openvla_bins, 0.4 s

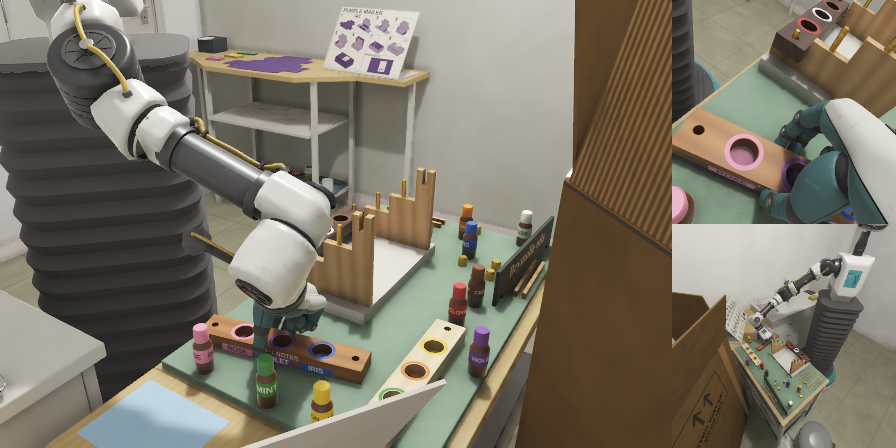R -90 158 781, -24 83 50, 36 -40 84, 39, tips 16 20 124, 23 74 125, 7 74 125, -10 40 63, -21 39 57. Base. Camera 513, 0 -90 -43

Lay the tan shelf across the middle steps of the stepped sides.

127 127 128 128 128 128 63 128 128 128 128 127 128 128 127 128 128 128 125 128 128 126 128 128 128
